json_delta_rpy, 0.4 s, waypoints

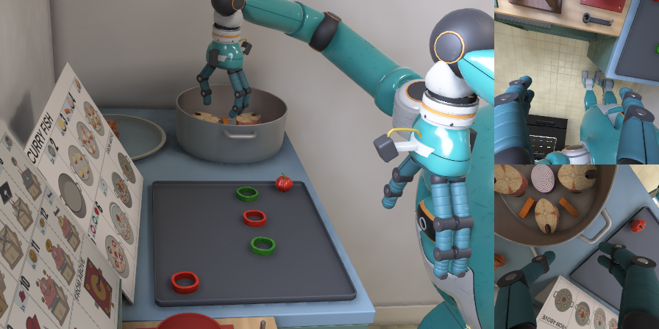R 460 -437 160, -1 -1 -100, -62 79 0, 64, tips 0 -41 145, 12 40 147, -12 40 147. L 376 244 264, 0 0 -100, 0 -100 0, 126, tips 0 75 145, 12 -74 147, -12 -74 147. Base. Camera 776 783 651, -27 -85 -45, -96 26 8

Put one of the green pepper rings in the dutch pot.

{"right": {"position": {"x": -4.8, "y": 139.2, "z": -14.4}, "rotation": {"roll": 0.4, "pitch": 0.1, "yaw": 0.5}, "thumb": {"thumb_x": 0.0, "thumb_y": -0.3, "thumb_z": 0.0}, "index": {"index_x": 0.0, "index_y": -0.3, "index_z": 0.0}, "middle": {"middle_x": 0.0, "middle_y": 0.3, "middle_z": 0.0}}, "left": {"position": {"x": 0.1, "y": -0.1, "z": 0.1}}, "base": {"forward": -0.1, "left": -0.2, "turn_left": 0.0}}
